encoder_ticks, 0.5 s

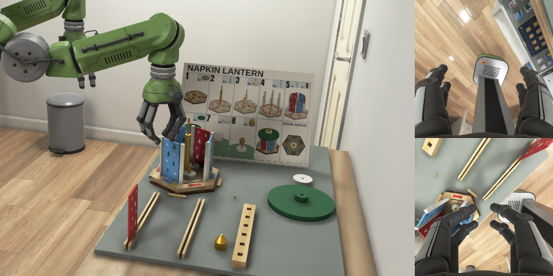R joints 18 -29 69 68 129 137 -72, 423 -305 197, 1 0 -100, -100 -5 -1, 23, tips 18 -20 146, 18 19 147, -18 19 146, -18 -19 147. L joints -6 -50 72 90 121 146 -132, 345 171 222, 0 0 -100, 20 -98 0, 126, tips 18 74 147, 18 -74 147, -18 -74 147, -18 74 147. Torso joints 836. Base. Camera -70 -1344 657, 48 79 -37, 87 -49 7
2247,1720,2829,2823,3510,3605,1230,23,18,-20,146,18,19,147,-18,19,146,-18,-19,147,1984,1481,2870,3068,3426,3715,548,126,18,74,147,18,-74,147,-18,-74,147,-18,74,147,836,0,0,2048

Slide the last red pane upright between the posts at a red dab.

2509,1646,2805,2910,3514,3595,1311,23,18,-19,146,18,19,147,-18,19,146,-18,-19,147,1984,1482,2870,3067,3425,3715,548,126,18,74,147,18,-74,147,-18,-74,147,-18,74,147,836,0,0,2048
